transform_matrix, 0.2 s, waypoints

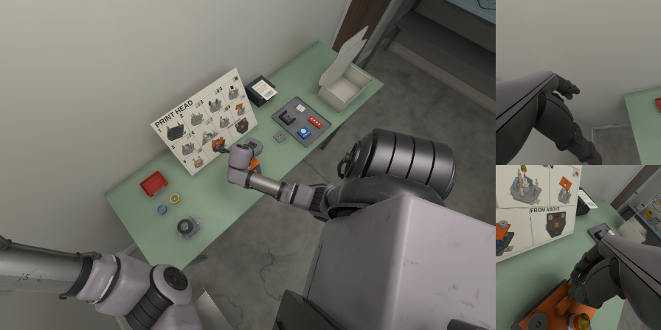R 337 -412 932, 1 1 -100, -4 -100 -1, 13, tips 13 32 124, 22 59 126, 5 61 125, -12 43 56, -28 40 51. L 606 140 1349, 0 0 -100, -100 0 0, 96, tips 15 12 123, 26 -105 124, 5 -106 125, -16 -106 122, -40 -102 103. Base. Head -66 68. Camera 183 -52 1764, 15 -34 -93, -92 -40 0
right matrix: 0.999 -0.037 0.011 0.337 -0.037 -0.999 0.007 -0.412 0.011 -0.007 -1.000 0.932; gripper: 0.013; thumb: 0.013 0.032 0.124; index: 0.022 0.059 0.126; middle: 0.005 0.061 0.125; ring: -0.012 0.043 0.056; little: -0.028 0.040 0.051
left matrix: -0.001 -1.000 0.001 0.606 -1.000 0.001 0.000 0.140 0.000 -0.001 -1.000 1.349; gripper: 0.096; thumb: 0.015 0.012 0.123; index: 0.026 -0.105 0.124; middle: 0.005 -0.106 0.125; ring: -0.016 -0.106 0.122; little: -0.040 -0.102 0.103
base: 0.000 0.000 0.000
head: -1.158 1.185

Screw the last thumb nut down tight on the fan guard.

right matrix: 0.709 -0.705 -0.002 0.337 -0.705 -0.709 0.003 -0.413 -0.004 0.000 -1.000 0.931; gripper: 0.001; thumb: 0.016 0.048 0.119; index: 0.021 0.051 0.123; middle: 0.005 0.053 0.122; ring: -0.012 0.042 0.056; little: -0.027 0.039 0.051
left matrix: -0.001 -1.000 0.000 0.606 -1.000 0.001 -0.001 0.140 0.001 0.000 -1.000 1.349
head: -1.155 1.186
